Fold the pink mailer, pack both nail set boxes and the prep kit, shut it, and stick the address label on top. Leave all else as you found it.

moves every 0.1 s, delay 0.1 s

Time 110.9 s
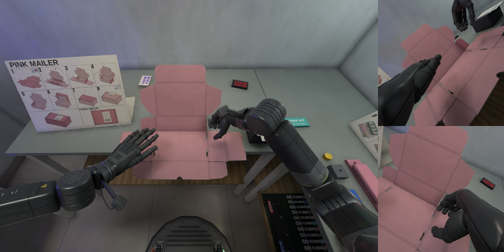C552 R523615335465593494492504600036t515521624i521572626m504572626r487573622l473575609e594608269 L459626314521591535453541422028t555396575i526359601m505347602r482355598l460377585e366571251 E500550

B473514500
B488506500
hold
hold
hold
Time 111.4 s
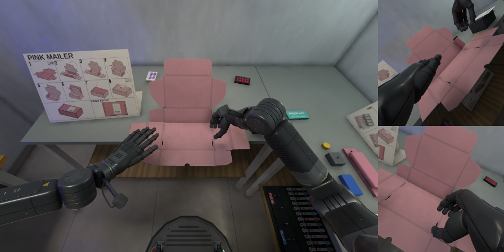C552 R524615337465593494492504600036t515521624i521572626m504572626r487573622l473575609e595608269 L459627316522591536453542422028t555396575i526359601m505347602r482355598l460377585e367571252 E500550

hold
hold
hold
hold
L501500501
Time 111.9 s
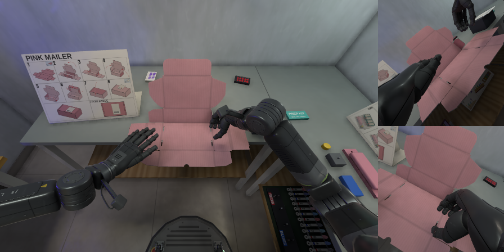C552 R524614336465593494492503600036t515521624i521572626m504572626r487573622l473575609e594608269 L459626315522591536453542422028t555396575i526359601m505347602r482355598l460377585e366571251 E500550

hold
hold
Lt503502501i500498498
Lt519519511i500507506m500506506r501509508l500502501
Lt521547530i498520517m501518515r503548523l502518513
Lt500575543i498526519m501535520r506591504l510560515
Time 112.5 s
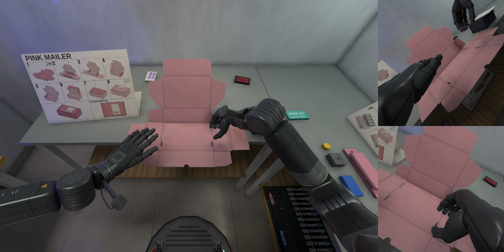C552 R524614336465593494492503600036t515521624i521572626m504572626r487573622l473575609e594608269 L459626315522591536453542422031t561400577i526360602m505348603r482357599l460378586e366571251 E500550

Lt456590540i498525516m501536517r507589465l517579485
Lt442571521i499517509m501525508r505553447l515560461
Lt459541504m501514502l511523461
Lt483519497l505502482
Lt491507497m500503500r500500497l501500495
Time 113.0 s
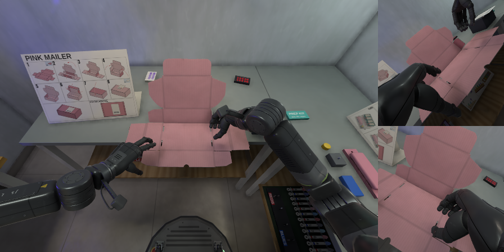C552 R524614336465593494492503600036t515521624i521572626m504572626r487573622l473575609e594608269 L459626315522591536453542422096t524505625i524393624m506391625r490460570l478461565e366571251 E500550

Lt494503499r500500499
Le501507493
Le502512488
Le502512488
Le503512488
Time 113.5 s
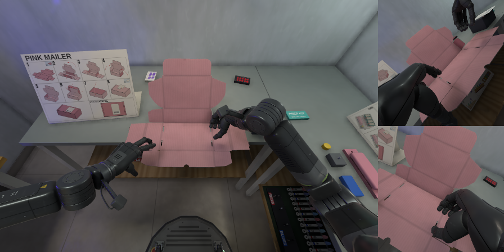C552 R524614336465593494492503600036t515521624i521572626m504572626r487573622l473575609e594608269 L459626315522591536453542422096t516512623i524394624m506394625r490460566l479461560e366573248 E500550

Le504513487
Le504514487
Le505515486
Le506516486
L501499500e507516485
